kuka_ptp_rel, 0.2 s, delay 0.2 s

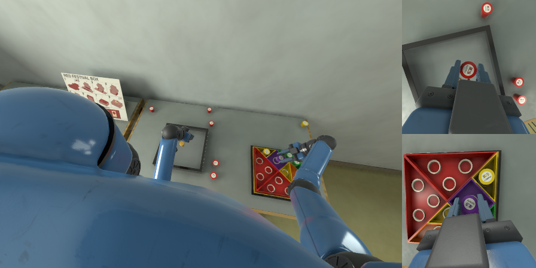R joints 20 32 56 22 -109 -132, 540 -300 79, -22 45 -87, 90 43 0, 40. L joints 15 -17 127 12 -83 -23, 421 260 129, 49 -8 -87, -16 -99 1, 39. Torso joints 722. Base. Camera 91 27 850, 45 20 -87, 41 -91 0

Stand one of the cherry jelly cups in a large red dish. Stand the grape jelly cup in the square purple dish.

R: PTP_REL {A1 -0.01, A2 0.49, A3 -2.49, A4 -0.20, A5 1.87, A6 -0.74}
R: GRIP(37.0)
L: GRIP(37.6)
